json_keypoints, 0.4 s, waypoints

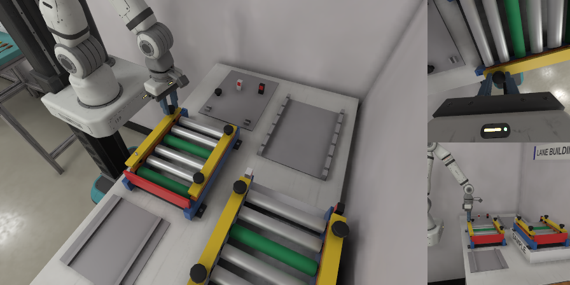R 373 29 977, 0 0 -100, -13 -99 0, 28. Base. Camera 797 -386 1501, -34 53 -78, 86 51 -3
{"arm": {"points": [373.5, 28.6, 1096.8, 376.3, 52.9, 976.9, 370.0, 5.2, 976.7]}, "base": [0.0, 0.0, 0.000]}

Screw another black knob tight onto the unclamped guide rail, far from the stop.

{"arm": {"points": [373.7, 29.3, 1096.8, 377.4, 38.4, 976.8, 368.9, 20.3, 976.8]}, "base": [-0.2, 0.0, 0.000]}
